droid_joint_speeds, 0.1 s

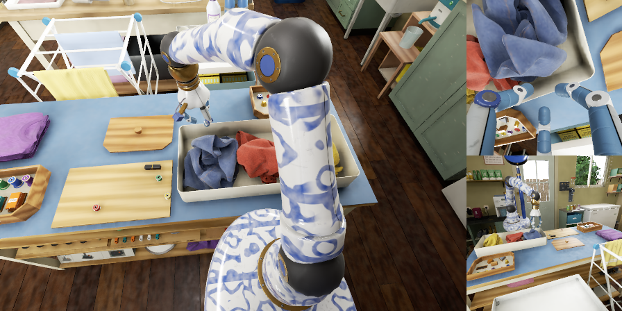R joints -7 32 27 91 -24 63 10, 519 195 178, 6 -11 -99, 84 54 -1, 34, tips 0 -25 146, 22 13 147, -22 13 147. Torso joints 527. Base. Camera 9 144 737, 54 -5 -84, -10 -100 0

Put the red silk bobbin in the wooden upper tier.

[-0.50, -0.05, 0.12, 0.15, -0.20, -0.13, 0.18, 0.76, 0.000, 0.000, 0.000, 0.000, 0.000, 0.000, 0.000, 0.000, 0.000, 0.000, 0.000, 0.000, 0.00]
